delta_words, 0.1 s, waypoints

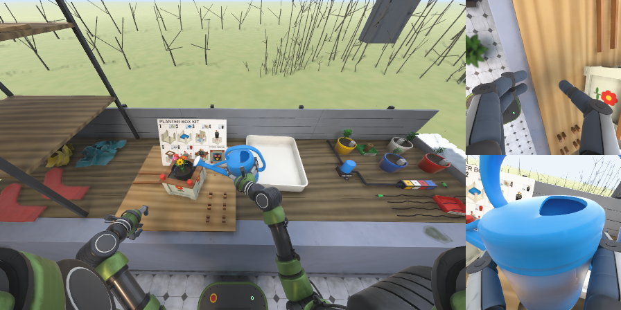R 42 570 483, -7 21 97, 96 -26 13, 126, tips 0 -74 145, 12 72 147, -12 71 147. L -389 673 257, -18 91 37, 30 -31 90, 50, tips 0 34 146, 12 -33 147, -12 -33 146. Base. Head 0 46. Camera 798, 0 72 70, 100 0 0

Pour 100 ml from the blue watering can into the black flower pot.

R left 9 up 3 tipright 2 close 12t500531507i500479506m500471506 L right 0 open 1t500501500i500500500m500500500 B500500500 E505500
